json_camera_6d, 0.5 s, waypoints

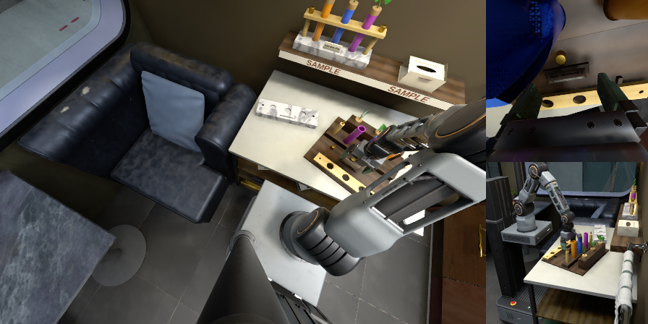R 474 0 685, 0 37 93, 72 64 -26, 94. Base. Camera 701, 0 -37 -93
{"arm": {"position": [0.474, 0.000, 0.685], "rotation": [0.691, -0.671, 0.269, 0.723, 0.642, -0.256], "gripper": 0.094}, "base": [0.000, 0.000, 0.000]}

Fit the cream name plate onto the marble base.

{"arm": {"position": [0.475, 0.008, 0.711], "rotation": [0.691, -0.671, 0.269, 0.723, 0.642, -0.256], "gripper": 0.094}, "base": [0.000, 0.000, 0.000]}
